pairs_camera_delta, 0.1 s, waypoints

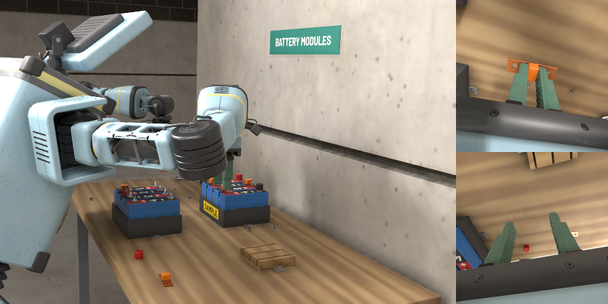R -15 75 1300, -3 99 16, 42 16 -89, 48. L -231 46 1803, -3 98 17, -45 -17 88, 13. Base. Camera 495, 3 -98 -17

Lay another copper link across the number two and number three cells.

R: position x=-1 y=+0 z=+0 rotation rx=+0.5 ry=-0.1 rz=+0.2 grip=-1 | L: position x=+13 y=-1 z=-96 rotation rx=-0.4 ry=-1.5 rz=+0.2 grip=-13 | base forward=+0 left=+0 turn_left=+0.0
